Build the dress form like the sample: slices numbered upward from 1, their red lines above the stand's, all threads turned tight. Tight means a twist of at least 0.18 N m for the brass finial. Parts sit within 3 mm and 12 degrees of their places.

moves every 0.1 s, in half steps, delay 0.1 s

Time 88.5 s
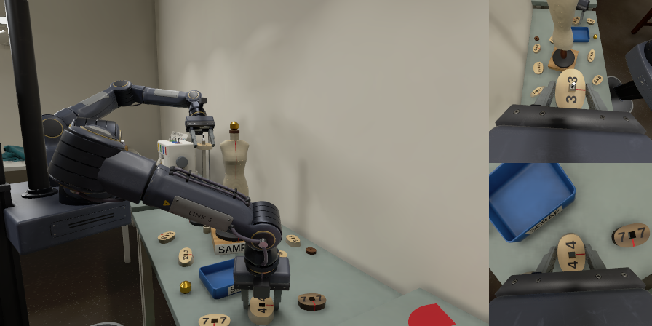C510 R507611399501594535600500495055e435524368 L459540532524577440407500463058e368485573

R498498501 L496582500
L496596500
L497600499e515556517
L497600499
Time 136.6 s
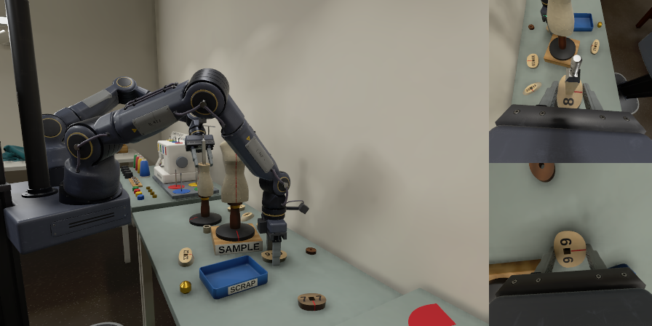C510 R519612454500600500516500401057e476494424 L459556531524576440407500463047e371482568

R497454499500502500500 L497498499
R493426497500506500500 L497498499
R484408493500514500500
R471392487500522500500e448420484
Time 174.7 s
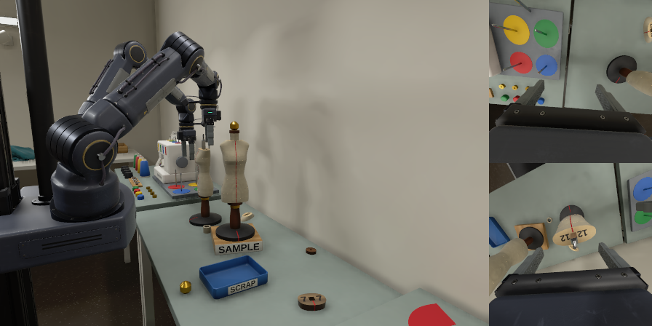C510 R469535531500600500492500600109e458468453 L434558585500600500550500413102e394454535

R591522457500578500460 L587512462499468503460e571528478
R582526455501580502500 L597518455499456503460e583536471
R577528453500580500460 L596520454497450502460e578542471
R571532452500580500460 L594522450497448502500
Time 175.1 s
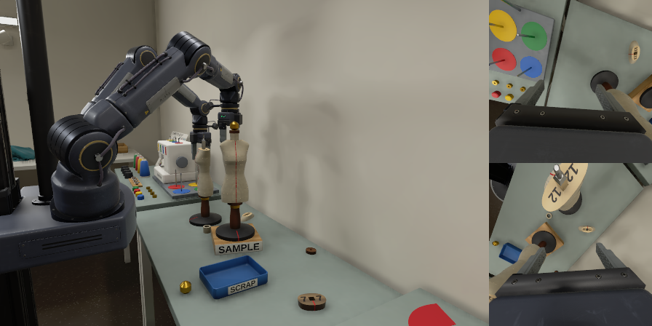C510 R488540522499600500549500587085e463469448 L453561577498600499571500429102e410461530

R569534451500580500470 L594524447497448502460
R568536447500582500500 L595528445500452500468
R566538446500582500500 L592532444505460497500
R562540448500578500500 L586536445518472491500
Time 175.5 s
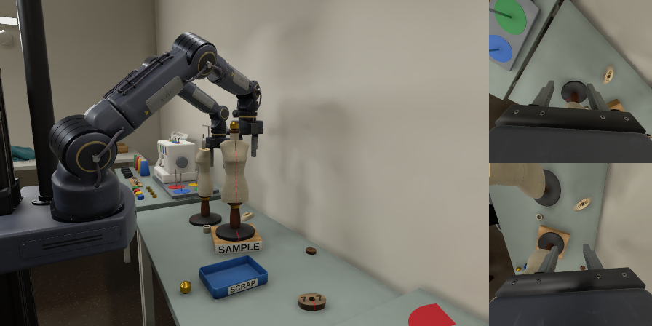C510 R504548511499600501590501543048e467471444 L474567566498600497591501460053e424471522

R561544447499578498500 L583538448529484487500
R563548441499578498500 L575542450537498484500
R563550438500576500500 L565544453543508483500
R566554435500574500500 L555550452545516482500
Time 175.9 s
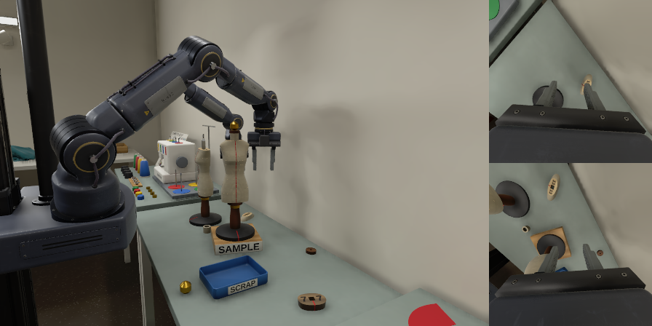C510 R518558500500600501599500485048e472474441 L491576555506598519595500468053e433478503

R564558436499564498500 L545552454544520480500
R565566433499552498500 L532562453543522479500
R564568428500534500500 L519568458540520481500
R563576427500520500500 L507566470530514484500
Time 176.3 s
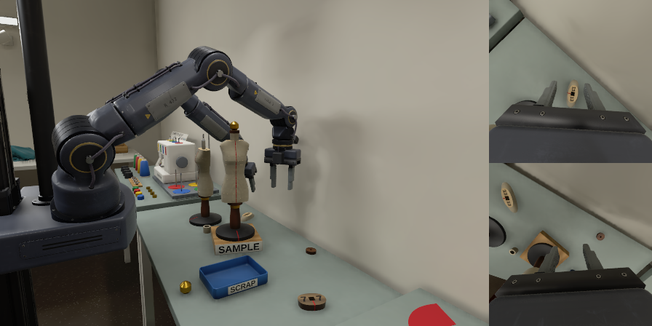C510 R532571486500600501583500445048e478482438 L501589545524585547589500455053e437492478

R561580428500510500500 L500558484519508489500
R553584433499506498500 L497542495509502495500
R544586441499504498500 L495530499
R531584455 L496516500
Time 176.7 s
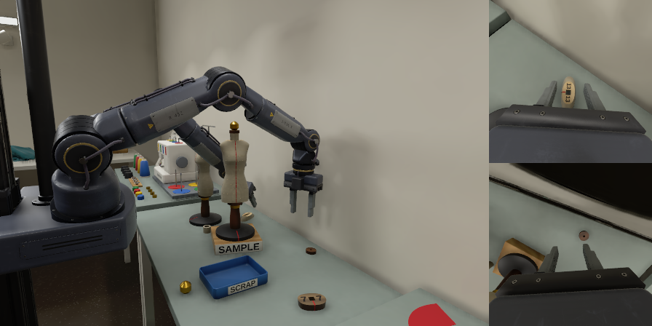C510 R545590470500600500578500438048e487497433 L501600542532577556587500450053e438505469

R518570472
R507550489
R499532498
R497514499
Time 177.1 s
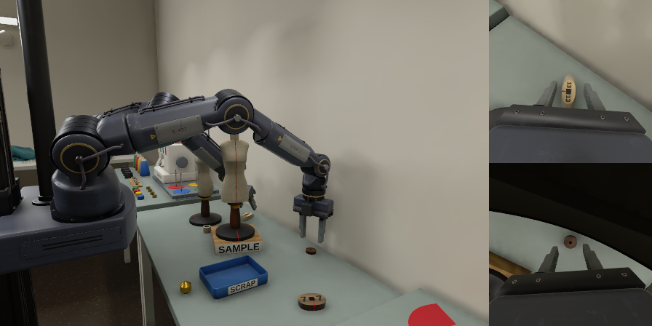C510 R549604465500600500578500438048e489506433 L501602542532577556587500450053e438505470

R497504499
hold
hold
hold
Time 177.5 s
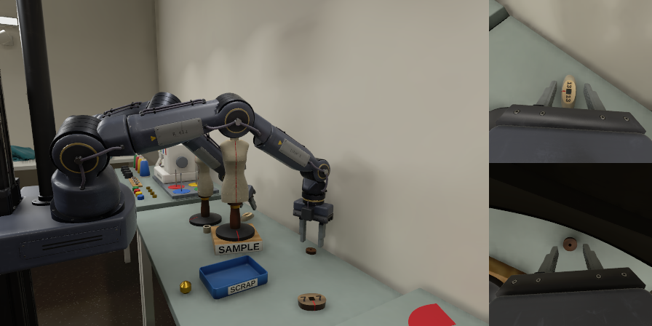C510 R549605465500600500578500438048e489507433 L501602542532577556587500450053e438505470

hold
R495496503 L497498502
L498498504
hold
R497498502
hold
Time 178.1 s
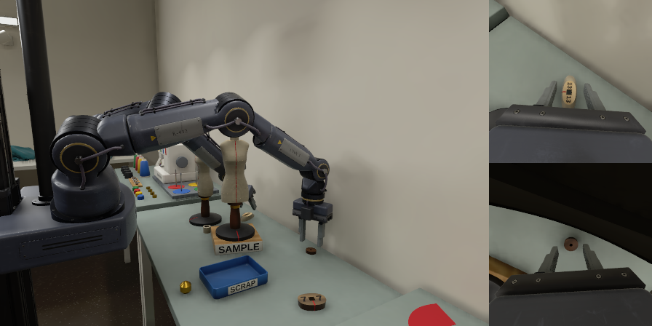C510 R549605465500600500578500438048e489506433 L501602542531577556587500450053e438505470

hold
L496514500
L496530500
L497536499
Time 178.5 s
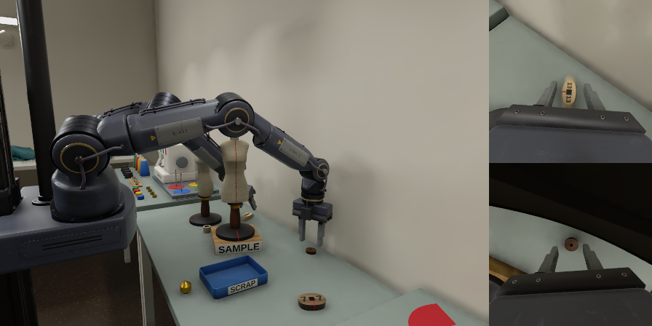C510 R549605465500600500578500438048e489506433 L501604542531577556587501450053e439508470

L500532500499500498480
L498524501
L496514500
hold
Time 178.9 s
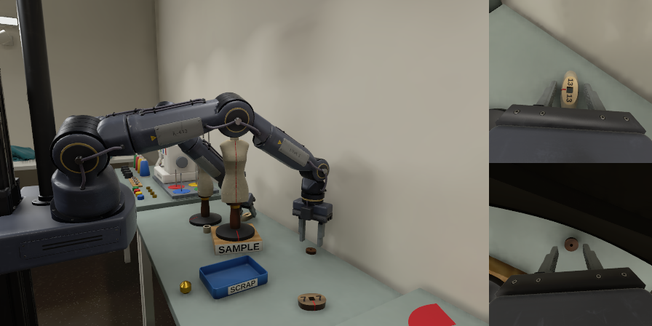C510 R549605465500600500578500438048e489506433 L501610542532577556587500450053e440512470

hold
L498498501
hold
hold
L498494501
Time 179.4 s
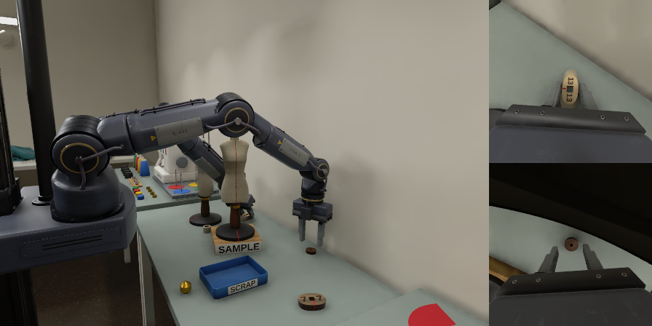C510 R549605465500600500578500438048e489506433 L501611542532577556587500450035e440512470

L498478501
L497460499500502500500
L499438498498504501500
L497422499495504503500
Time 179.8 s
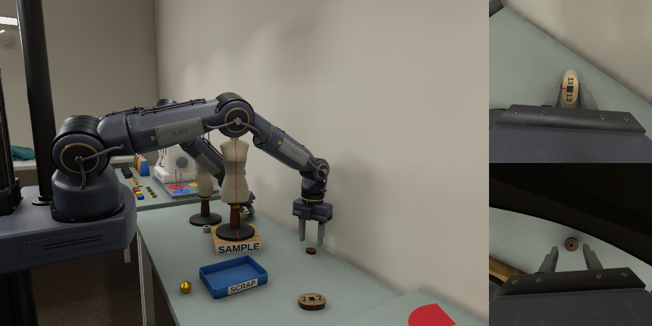C510 R549605465500600500578500438048e489506433 L501605542532577555586500450035e439505471

L496404498486512508500
L495392496479522515500
L491390496475522520500
L484390496471516522500
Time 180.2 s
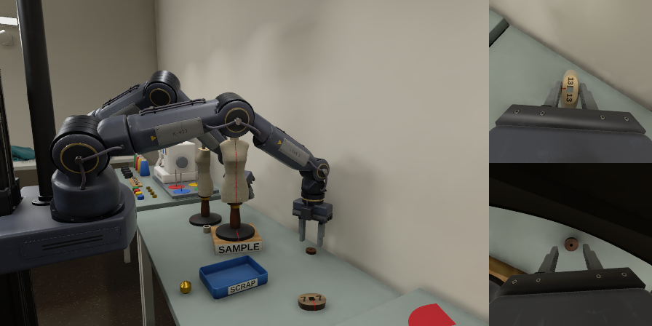C510 R549605465500600500578500438048e489506433 L501584541531585542580500440035e432478487

L478384495471506522500
L471384494476496519500
L464384494484480512500e456452505
L457384495493464504500e457458475
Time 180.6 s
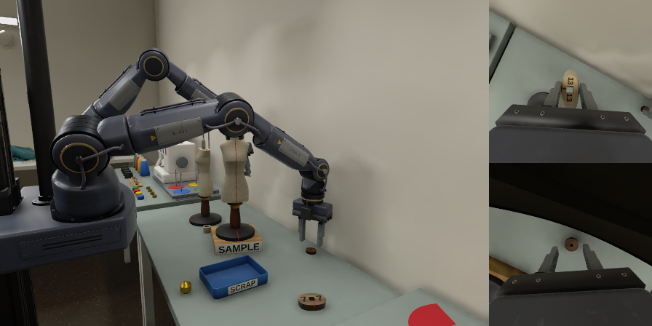C510 R549605466500600500578500438048e489506433 L495560540519595525579500439035e420462498

L452396494506450499500
L445404498517440494500
L440414497525436492500
L433424498529434494500
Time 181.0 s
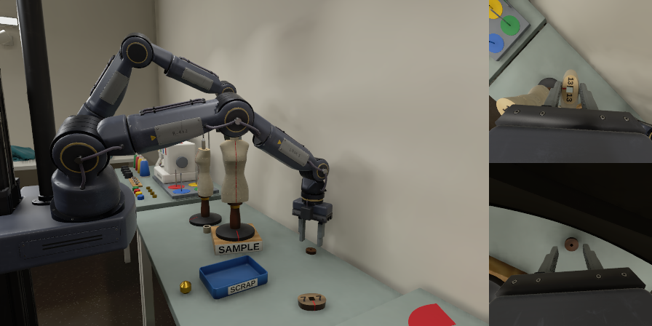C510 R549605465500600500578500438048e489506433 L485538539510593536596500472035e411456484

L424434494534434498500
L418442491533438501500
L414454489528446504500
L417466490522456505500
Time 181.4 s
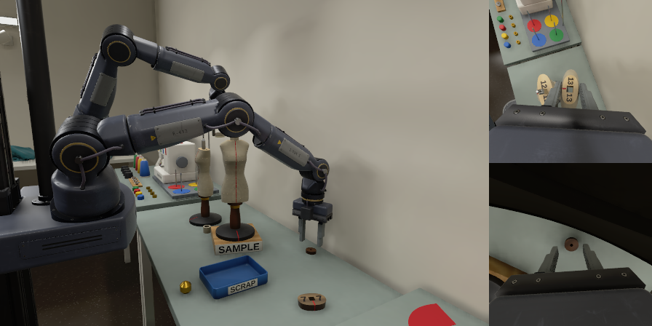C510 R549605465500600500578500438048e489506433 L469524538490582556598500518035e406459467

L435480490514470503500
L460490492508482502500
L479496496
hold
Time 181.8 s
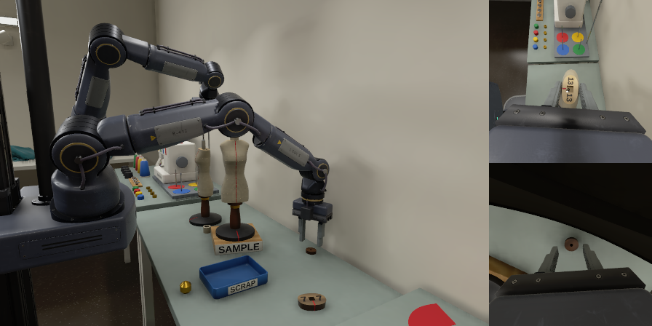C510 R549605465500600500578500438048e489506433 L458521536477577560593500536035e404461462

hold
hold
L500510500
L499520498
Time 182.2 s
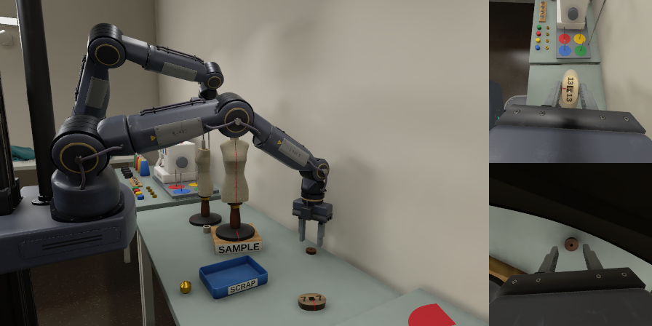C510 R549605465500600500578500438048e489506433 L458521535476576560593500537035e404461461

L499528498
L497534499
L497540502
L498540501
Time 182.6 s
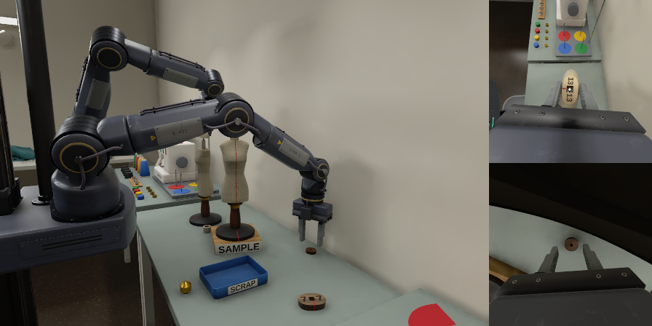C510 R549605465500600500578500438048e489506433 L458529535476576560593500537035e407463460

L497542499
L497544499
L497532502
L497518502
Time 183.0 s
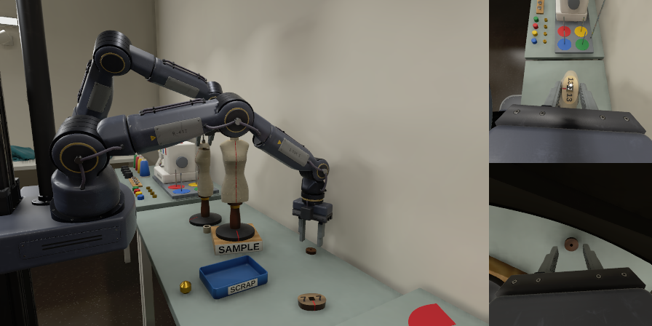C510 R549605465500600500578500438048e489506433 L458538535476576560593500537035e409466459

hold
L497504499497500499500
hold
hold
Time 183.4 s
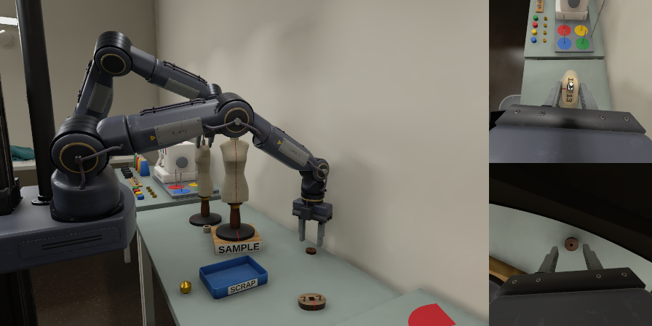C510 R549605465500600500578500438048e489507433 L458538535476577560593500537035e410466459

L498502501500500500518
L497498502
hold
hold
hold
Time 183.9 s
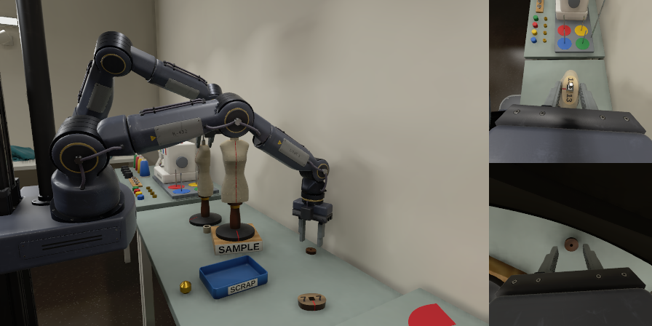C510 R549605465500600500578500438048e489506433 L458538535476576560593500537048e410466459

L498496497
L502486485
L508476471e494504487
L512470465
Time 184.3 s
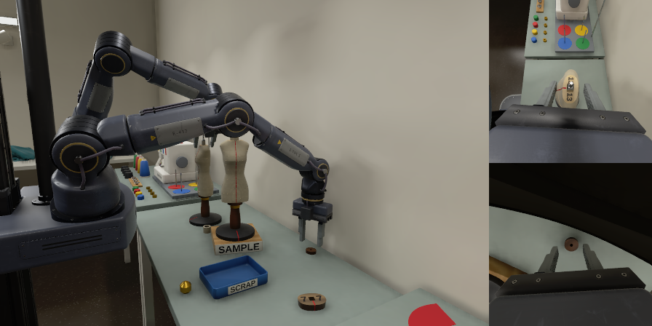C510 R549605465500600500578500438048e489506433 L458536533476577560593500537053e408466458

L508478463497502499500
L493518465491510496500
L478562464482520494500
L473590463473530493500
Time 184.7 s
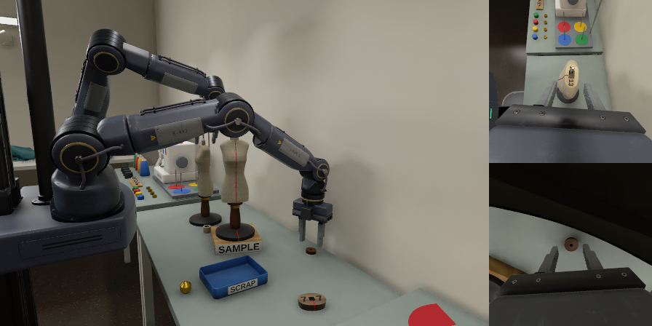C510 R549605465500600500578500438048e489506433 L459537525481580557595500532053e404464456

L478604460465538493491
L482618459460538496500
L496618458460532496500
L507614458466522497500
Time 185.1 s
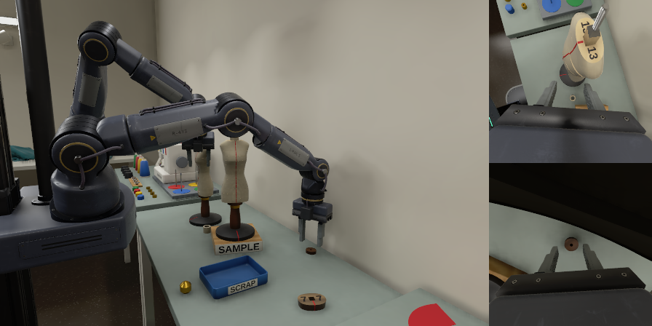C510 R549605465500600500578500438048e489506433 L456560516497592538600501506051e404458465

L517618459469512500500
L525618468477498500500
L528616476483490499500
L519602486490490499500
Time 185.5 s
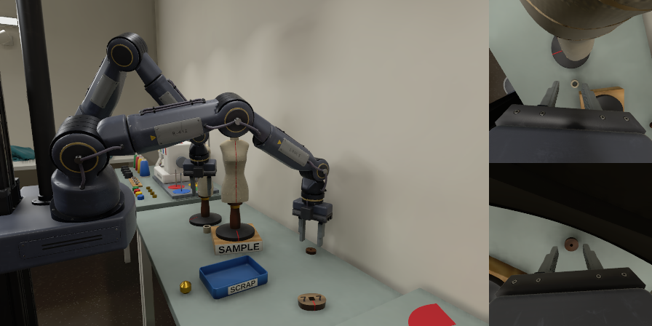C510 R549605465500600500578500438048e489506433 L460586509499598520600501500044e421468474

L510582494497492499500
L503556498
L500536500
L498516501
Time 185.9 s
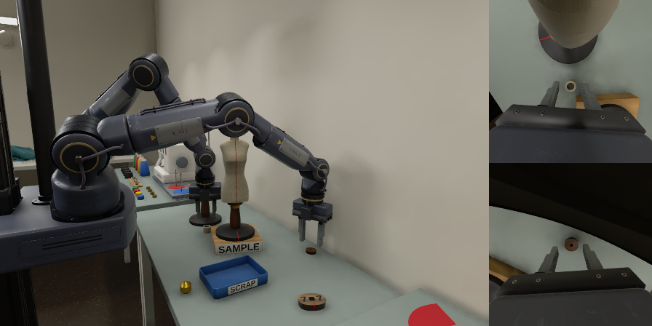C510 R549605465500600500578500438048e489506433 L463602507498598517600501505044e429478475

hold
hold
hold
L500512500
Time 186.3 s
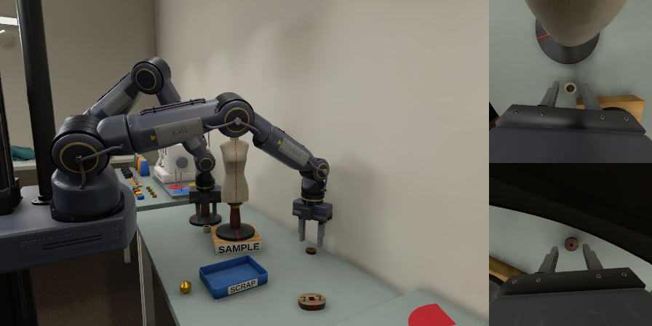C510 R549605465500600500578500438048e489506433 L463603507499598517600500505044e429478475

L500524500
L498528501499500498500
L498526501499500498479
L498520501
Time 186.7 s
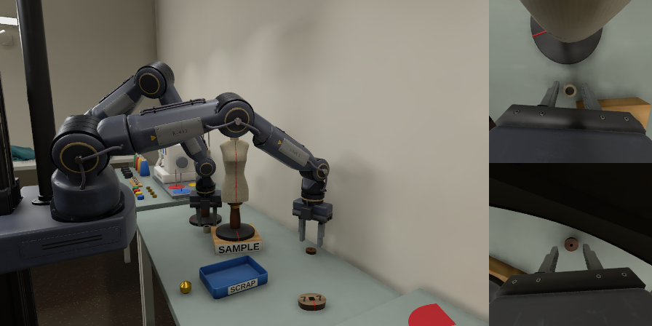C510 R549605465500600500578500438048e489506433 L463609507499599517600500505044e432482476

L497510499
hold
L498500501
hold
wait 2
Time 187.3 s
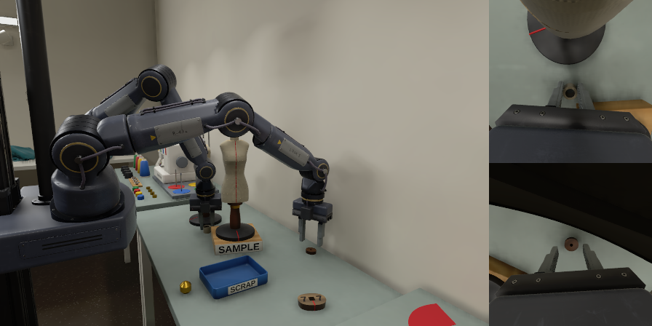C510 R549605465500600500578500438048e489506433 L463610507499599517600500505027e432483476

L498496501
L498480501
L498460501
L496440500500504500500
L493422500500510500500
